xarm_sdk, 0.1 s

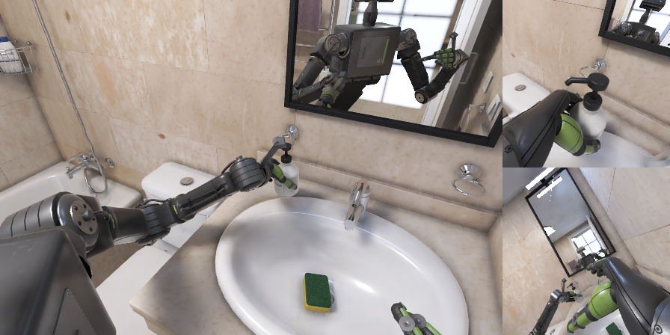R 383 -60 1172, -22 97 -13, 87 25 42, 96, tips 15 -12 123, 21 106 124, 4 106 125, -13 107 122, -28 104 102. L 530 477 986, 74 3 -67, 4 -100 0, 64, tips 15 -8 125, 21 -86 125, 4 -88 125, -13 -86 122, -28 -85 109. Camera 243 -158 1492, 22 80 -56, 96 -28 -1
right.set_servo_cartesian([383.3, -59.7, 1172.5, 107.6, -63.7, 176.7])
right.set_gripper_position(850)
right.move_thumb(14.9, -12.0, 123.1)
right.move_index(21.1, 105.6, 124.2)
right.move_middle(3.9, 106.3, 125.3)
right.move_ring(-12.6, 106.7, 121.6)
right.move_little(-28.2, 104.3, 102.2)
left.set_servo_cartesian([529.7, 477.1, 986.1, -179.6, -47.9, 2.0])
left.set_gripper_position(564)
left.move_thumb(15.0, -8.3, 124.6)
left.move_index(20.7, -86.3, 125.1)
left.move_middle(3.8, -87.7, 125.2)
left.move_ring(-12.6, -86.0, 121.9)
left.move_little(-27.7, -84.7, 108.9)

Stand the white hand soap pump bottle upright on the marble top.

right.set_servo_cartesian([383.4, -59.9, 1172.5, 107.5, -63.6, 176.8])
left.set_servo_cartesian([504.1, 463.6, 994.6, -179.7, -47.9, -7.4])
left.set_gripper_position(433)
left.move_thumb(16.0, -27.2, 122.7)
left.move_index(20.3, -76.2, 124.7)
left.move_middle(3.8, -81.0, 124.5)
left.move_ring(-12.2, -82.6, 121.8)
